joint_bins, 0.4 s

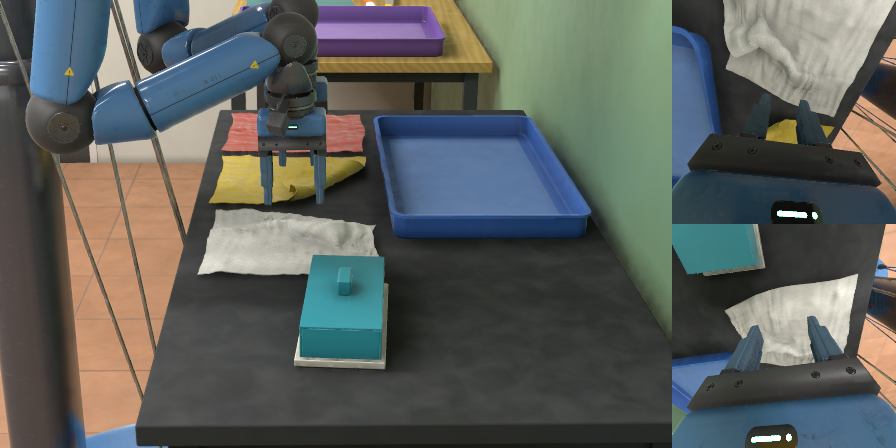R joints -12 -18 131 0 -112 -77, 313 -162 115, 2 0 -100, -100 1 -2, 63. L joints -44 -3 119 0 -113 133, 318 -7 119, 2 -3 -100, -100 1 -2, 38. Torso joints 741. Base. Camera 330 -1645 673, 3 93 -38, 100 -3 1

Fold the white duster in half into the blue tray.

122 131 126 127 126 133 171 133 126 129 130 129 124 102 128 127 126 128
